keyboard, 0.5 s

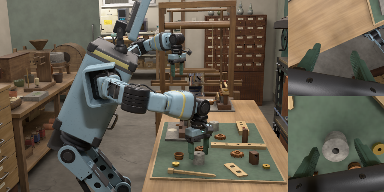R 215 618 1464, 0 100 0, -81 0 -58, 73. L 191 408 2208, 0 100 0, -73 1 -68, 62. Base. Camera 671, -1 24 97, 100 3 0

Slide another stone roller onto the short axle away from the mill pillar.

R> r2 x34
